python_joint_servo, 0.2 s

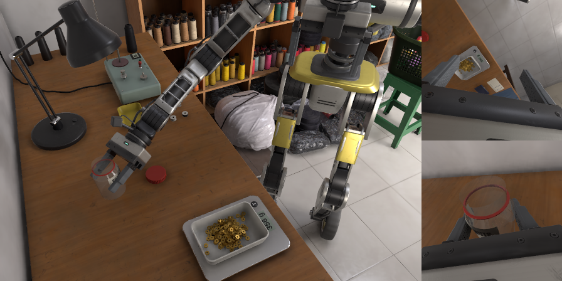R joints 17 37 -8 69 8 -22 -142, 605 -508 73, 87 -29 -38, -35 -93 -8, 66. L joints 114 2 -84 76 -68 102 -102, 399 -58 389, 0 0 -100, 0 100 0, 110. Torso joints 415. Camera 1031 -75 742, -68 -23 -69, -33 94 1
right.servo_j([0.305, 0.654, -0.135, 1.209, 0.136, -0.389, -2.482])
right.gripper.move(0.066)
left.servo_j([1.991, 0.034, -1.469, 1.328, -1.183, 1.773, -1.783])
left.gripper.move(0.110)
torso.move(0.415)

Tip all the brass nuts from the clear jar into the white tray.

right.servo_j([0.300, 0.595, -0.091, 1.150, -0.006, -0.313, -2.491])
right.gripper.move(0.058)
left.servo_j([1.991, 0.035, -1.469, 1.329, -1.183, 1.773, -1.783])
